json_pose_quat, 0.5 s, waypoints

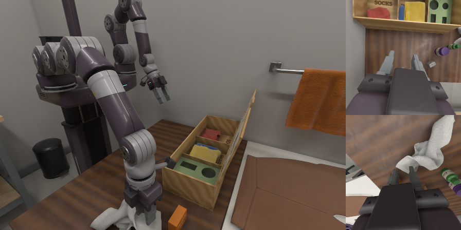R 573 -307 96, 0 0 -100, -98 21 0, 32. L 344 159 252, 50 -5 -86, -10 -99 -1, 49. Base. Camera 793 -530 532, -46 79 -41, 87 50 -1
{"right": {"position": [0.573, -0.307, 0.096], "rotation": [0.001, -0.629, 0.777, -0.001], "gripper": 0.032}, "left": {"position": [0.344, 0.159, 0.252], "rotation": [0.010, 0.964, -0.051, 0.262], "gripper": 0.049}, "base": [0.000, 0.000, 0.000]}

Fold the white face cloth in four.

{"right": {"position": [0.577, -0.294, 0.048], "rotation": [0.004, -0.643, 0.766, -0.002], "gripper": 0.035}}
